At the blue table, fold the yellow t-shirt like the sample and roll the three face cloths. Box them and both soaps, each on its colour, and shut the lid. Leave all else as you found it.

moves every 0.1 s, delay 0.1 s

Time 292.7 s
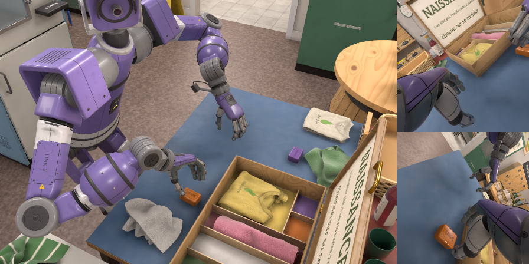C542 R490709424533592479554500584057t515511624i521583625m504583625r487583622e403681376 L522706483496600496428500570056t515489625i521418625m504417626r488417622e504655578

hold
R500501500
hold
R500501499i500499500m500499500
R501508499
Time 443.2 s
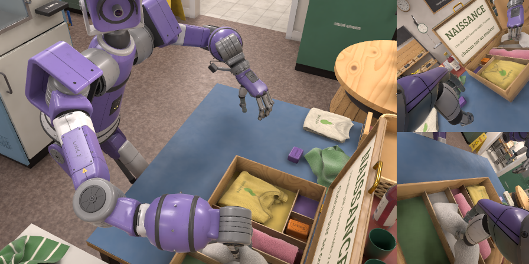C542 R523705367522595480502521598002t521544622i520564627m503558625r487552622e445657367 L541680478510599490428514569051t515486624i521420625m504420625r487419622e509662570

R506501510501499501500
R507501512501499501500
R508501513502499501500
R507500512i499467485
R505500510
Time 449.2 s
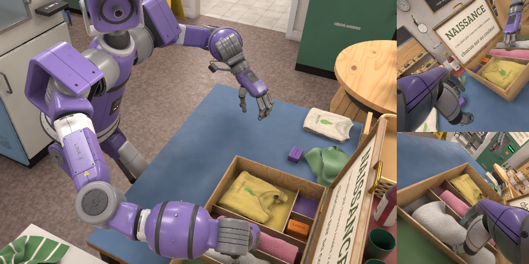C542 R525711370508599488539508592051t515516625i521577625m504587625r487578622e444660368 L541680478510599490428514569051t515486624i521420625m504420625r487419622e509662570

R499489501500502498500t500495500i500505500r500505500
R499487502500502498500t500497500i500503500
R499484504499504499500m500498500
R498481507498506499500t500499500i500501500m500499500
R497477509498507499500
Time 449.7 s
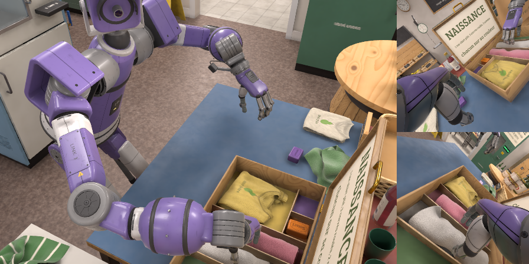C542 R525704371509599486544508589056t515512625i521582625m504583626r487583622e441658366 L541680478510599490428514569051t515486624i521420625m504420625r487419622e509662570

R496475511498507499500
R497477510499506500500
R498483508499504500500e495491496
R499491505
hold
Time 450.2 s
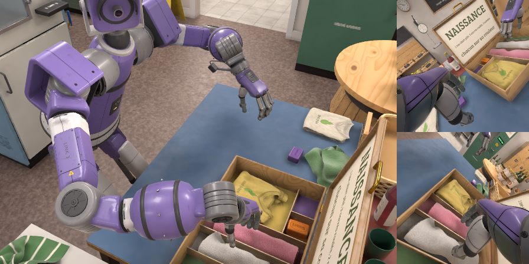C542 R523694375509598482552510585057t515511625i521583625m504583626r487583622e437656363 L541680478510599490428514569051t515486624i521420625m504420625r487419622e509662570

hold
hold
R496496503501503500500 L507503498502499500500
R491492506502506500500t500501500i500499500 L515508496504498499500
R486489508503509499500 L524513493507496498500
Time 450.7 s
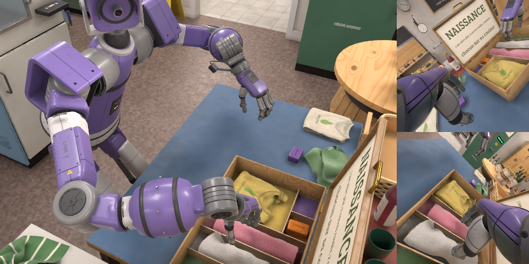C542 R522692376509598483555510583057t515511625i521583625m504583626r487583622e435654362 L543681477510599492428512568051t515486624i521420625m504420625r487419622e511663567

R483488511503511499500t500500499r500499500 L529515492508495497500
R481487512504513499500t500505500i500497500m500498500 L531517491509495497500
R481487513504513499500t500501500i500499500m500499500r500498500 L530518492510495497500
R481487513505513500500m500499500 L529518492510494497500
R481488513505513500500t500499500i500499500m500499500 L528518492510494497500
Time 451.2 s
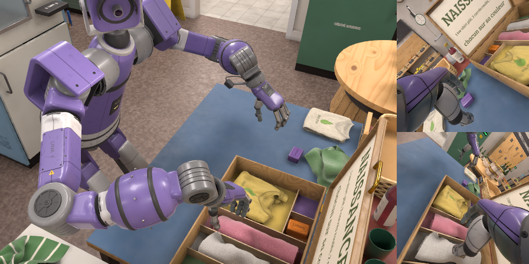C542 R514686382507599486570505571052t515514624i521580625m504582626r487582622e425653360 L556689474513599507423506564051t515486624i521420625m504420625r487419622e516668556

R481491512504513499500i500499500 L525518493509495497500
R481492512504513499500 L522518494509495498500
R481493512505513499500 L520517495507496498500
R481494512505513499500 L519517495506498498500i500501500m500501500r500501500
R482494512504513498500 L518517495505498499500
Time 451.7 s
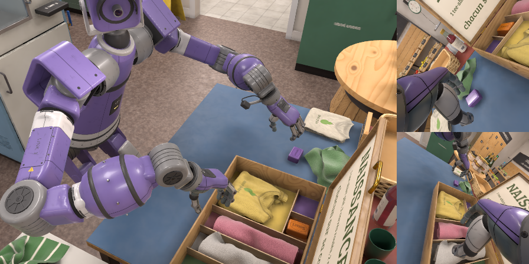C542 R503681389506600493586498551052t515513624i521580625m504581626r487581622e410648358 L570699472515596525418498557051t515486624i521420625m504420625r487419622e520671542

R482494512504513498500 L517517495504498499500
R482496512505513498500 L516517496504498499500t500499500
R482496511505513498500 L514516497504499499500
R483497511504513498500 L512515496504499499500
R483498511504512499500 L511515497504499499500
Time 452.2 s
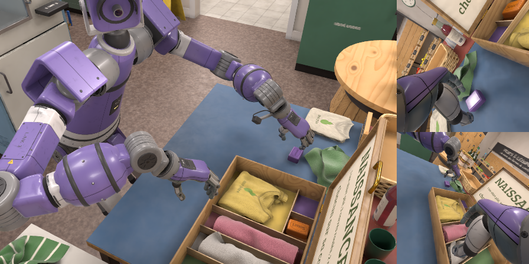C542 R495679394509600498595492531052t515513624i521580625m504581626r487581622e400643358 L578707470515594532416495554050t515486624i521421625m504421625r487420622e521672536

R486499509504510499500 L508512497503499500500
R490499506503507499500 L505509499502499500500
R495500504 L502505499
R498500501501501500500
R500500500
